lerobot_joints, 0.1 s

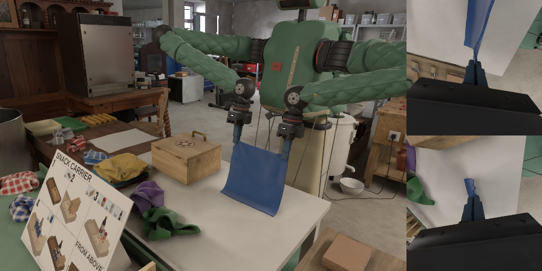R joints 99 18 -112 123 -102 70 8, 555 89 217, 13 2 -99, -98 -14 -14, 3. L joints 105 68 -124 139 70 -71 -8, 523 302 216, 13 1 -99, -98 -14 -13, 3. Torso joints 791. Camera 1325 798 616, -60 -72 -35, -77 63 2
{"right_j1.pos": 98.5, "right_j2.pos": 18.5, "right_j3.pos": -112.0, "right_j4.pos": 122.8, "right_j5.pos": -102.4, "right_j6.pos": 70.4, "right_j7.pos": 8.0, "right_grip.pos": 2, "left_j1.pos": 105.1, "left_j2.pos": 68.1, "left_j3.pos": -123.8, "left_j4.pos": 139.1, "left_j5.pos": 70.4, "left_j6.pos": -71.5, "left_j7.pos": -8.2, "left_grip.pos": 3, "t1.pos": 791.4}

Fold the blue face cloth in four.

{"right_j1.pos": 96.9, "right_j2.pos": 18.1, "right_j3.pos": -112.9, "right_j4.pos": 124.1, "right_j5.pos": -102.7, "right_j6.pos": 70.1, "right_j7.pos": 9.7, "right_grip.pos": 1, "left_j1.pos": 101.2, "left_j2.pos": 68.7, "left_j3.pos": -122.6, "left_j4.pos": 140.3, "left_j5.pos": 69.3, "left_j6.pos": -72.0, "left_j7.pos": -7.3, "left_grip.pos": 5, "t1.pos": 789.6}
